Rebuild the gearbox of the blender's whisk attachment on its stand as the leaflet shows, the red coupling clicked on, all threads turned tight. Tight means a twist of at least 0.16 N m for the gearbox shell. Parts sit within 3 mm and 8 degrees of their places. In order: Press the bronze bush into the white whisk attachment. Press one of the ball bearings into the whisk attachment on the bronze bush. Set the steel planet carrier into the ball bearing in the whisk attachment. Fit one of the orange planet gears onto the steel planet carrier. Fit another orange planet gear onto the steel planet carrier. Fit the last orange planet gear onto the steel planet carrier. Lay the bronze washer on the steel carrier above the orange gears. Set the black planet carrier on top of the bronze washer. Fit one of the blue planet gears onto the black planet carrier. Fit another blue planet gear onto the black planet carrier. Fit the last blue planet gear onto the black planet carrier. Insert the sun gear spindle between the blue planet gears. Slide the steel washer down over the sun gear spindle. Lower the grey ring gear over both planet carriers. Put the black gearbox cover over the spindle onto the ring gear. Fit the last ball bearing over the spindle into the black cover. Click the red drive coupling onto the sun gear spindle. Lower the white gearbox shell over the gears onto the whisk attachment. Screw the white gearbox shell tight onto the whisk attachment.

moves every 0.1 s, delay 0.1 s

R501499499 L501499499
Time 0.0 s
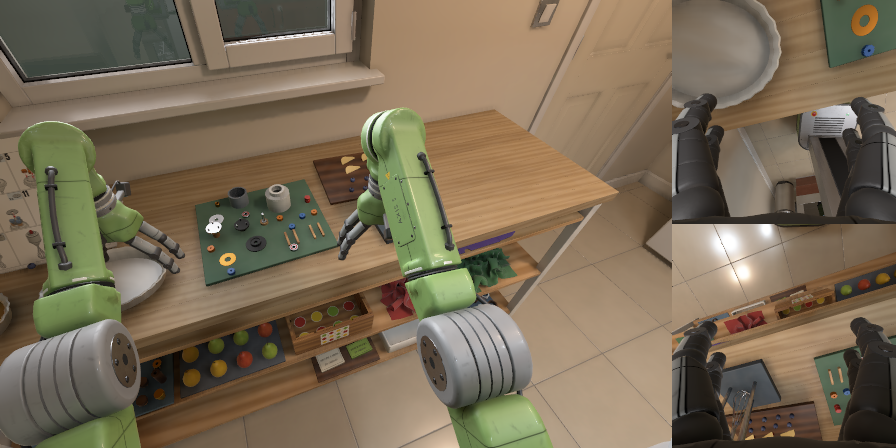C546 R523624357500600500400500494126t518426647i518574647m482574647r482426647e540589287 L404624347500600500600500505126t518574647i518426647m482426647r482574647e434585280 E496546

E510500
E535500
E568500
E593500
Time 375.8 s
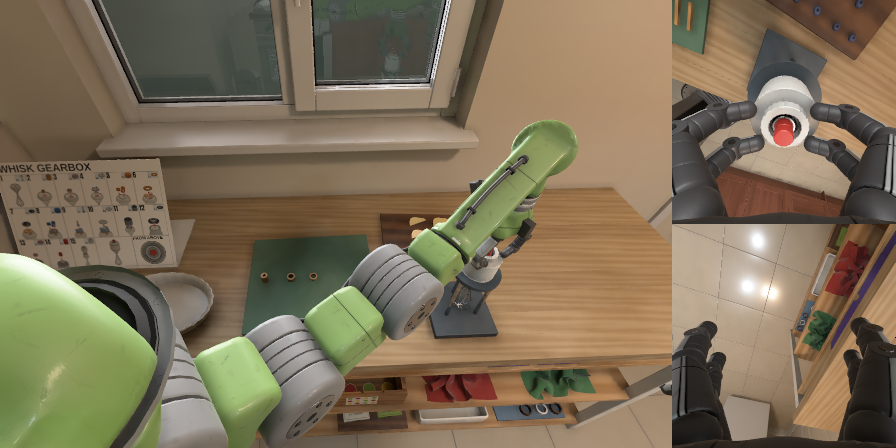C546 R646636276500600500463500593126t518426647i518574647m482574647r482426647e584600238 L578626352500600500590501543044t518529631i518469631m482474630r482528631e520589308 E528546

Lt500498499i500502499m500502499r500498499
Lt500495498i500506498m500507498r500493497
L498496499500502500500t500495500m500506499r500493498
L498486500500504499500t500503508i500497507m500497507r500503507
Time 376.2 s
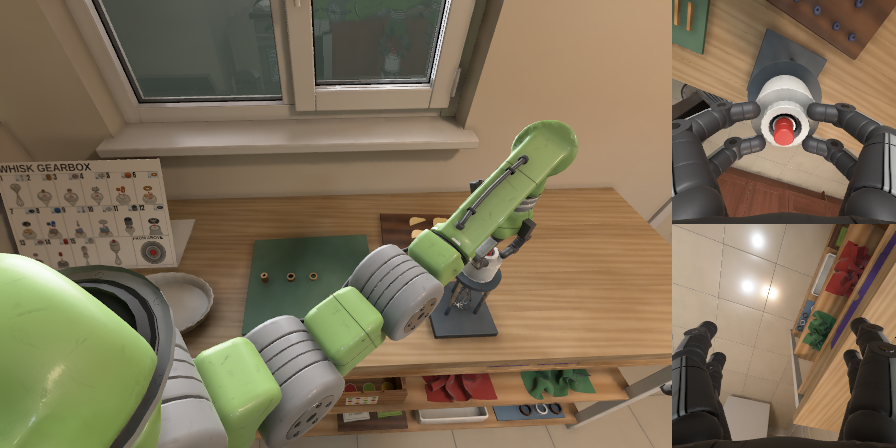C546 R646636276500600500463500593126t518426647i518574647m482574647r482426647e584600238 L578626352500600500590500543037t518526630i518473630m482476629r482525630e520589308 E528546

L497473500t500517515i500485514m500481515r500519515
L494461500t500523514i500482514m500476515r500524515
L485459502i500483509m500481509r500519509
L467470507
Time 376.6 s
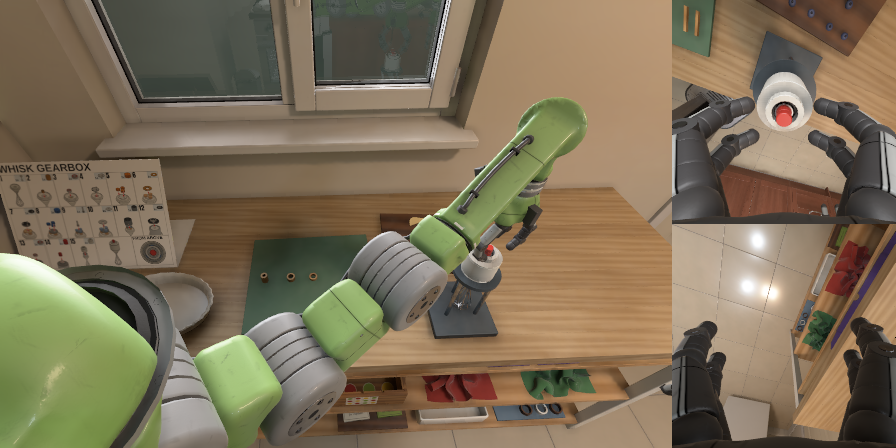C546 R646636276500600500463500593126t518426647i518574647m482574647r482426647e584600238 L577616353501600500592500539063t518540644i518461642m482462643r482539643e520581308 E528546

L453484511i500496502m500496501
L446493513500500501500
L446498513
L452500511
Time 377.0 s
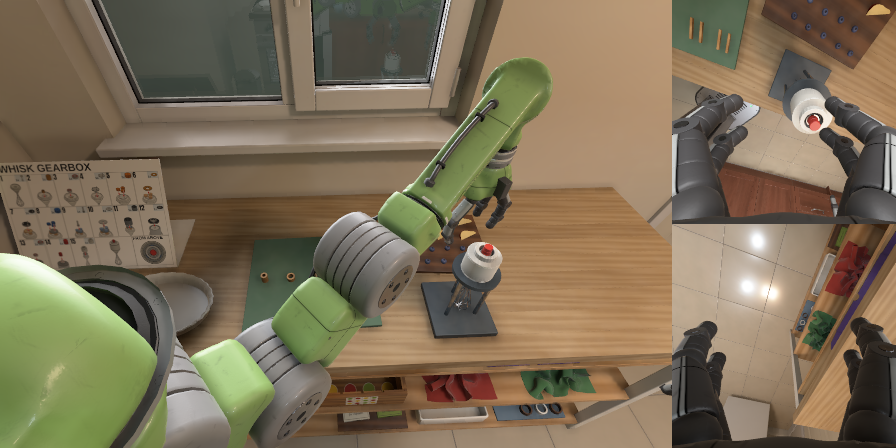C546 R646636276500600500463500593126t518426647i518574647m482574647r482426647e585600238 L557607358501600500592499540080t518548647i518452647m482452647r482548646e504573307 E528546

L461501509
L473501506
L483501504
L491500502500500500500
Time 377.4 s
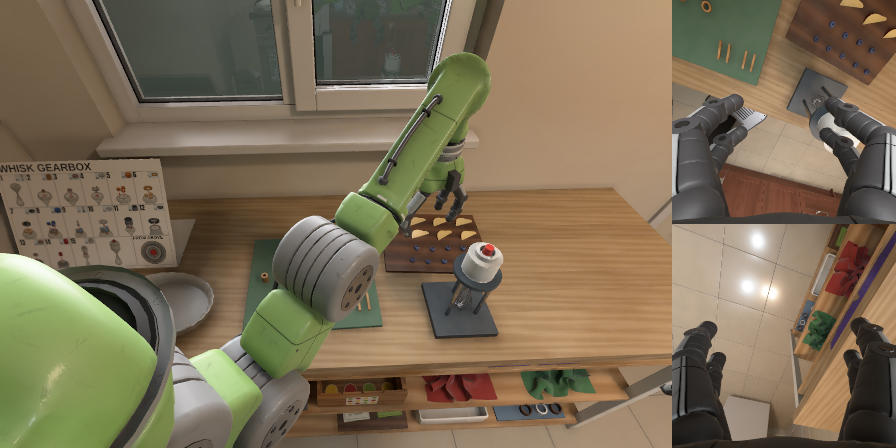C546 R647636276500600500463500593126t518426647i518574647m482574647r482426647e585600238 L543607362500600500592499539080t518548646i518452647m482452647r482548646e497573306 E528546

hold
hold
hold
hold
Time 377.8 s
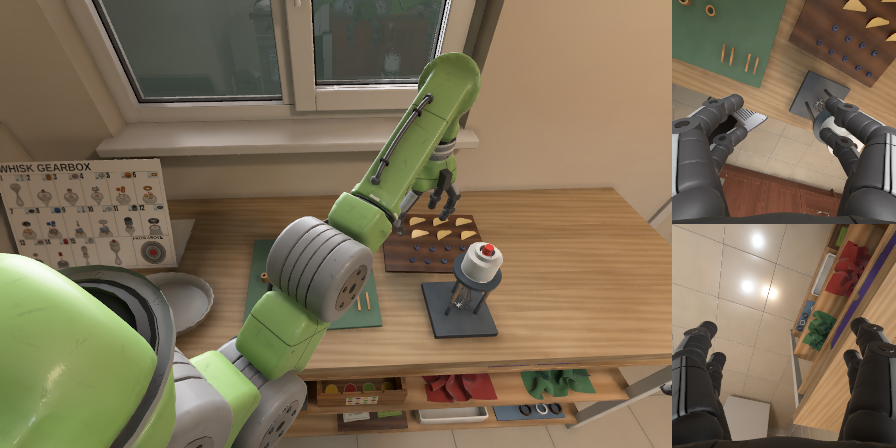C546 R647636276500600500463500593126t518426647i518574647m482574647r482426647e585600238 L542607362500600500592499539080t518548646i518452647m482452647r482548646e496573306 E528546

hold
hold
hold
hold
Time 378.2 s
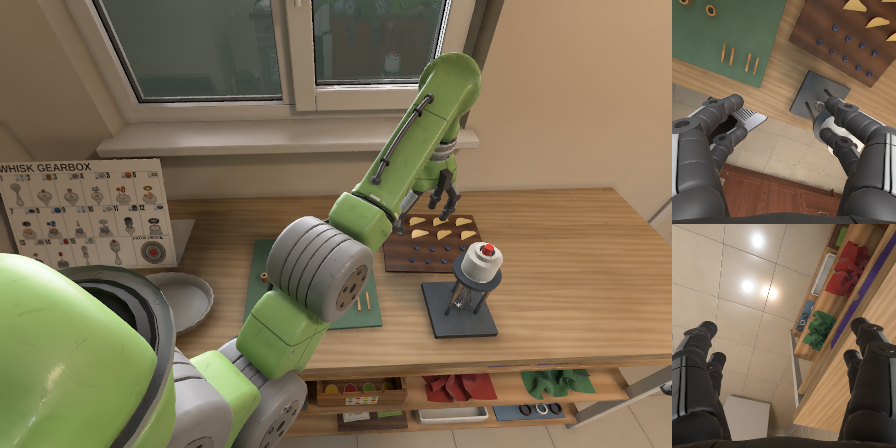C546 R647636276500600500463500593126t518426647i518574647m482574647r482426647e585600238 L542607362500600500592500539080t518548646i518452647m482452647r482548646e496573306 E528546

hold
hold
hold
hold
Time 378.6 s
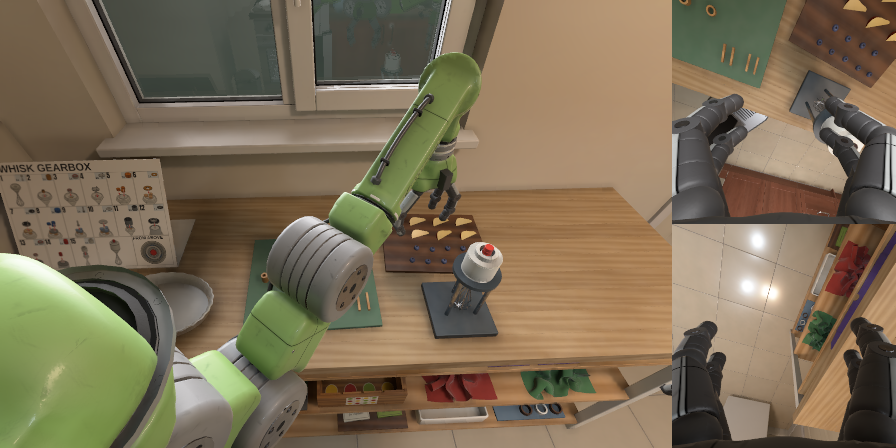C546 R647636276500600500463500593126t518426647i518574647m482574647r482426647e585600238 L542607362500600500592500539080t518548646i518452647m482452647r482548646e496573306 E528546

done
